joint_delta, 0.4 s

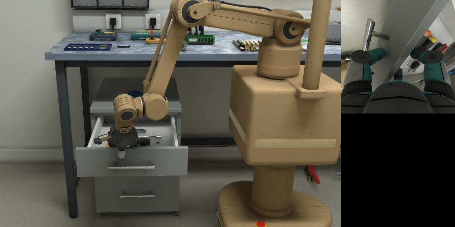R joints -15 80 160 -26 91 106, 607 57 75, 10 -42 -90, -4 -91 42, 57, tips 0 -39 119, 33 19 120, -34 19 120. Torso joints 18. Camera 491 1389 709, -4 -94 -35, -100 4 1

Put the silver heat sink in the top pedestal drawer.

R504425492502496494511t500493500i506504500m494504500
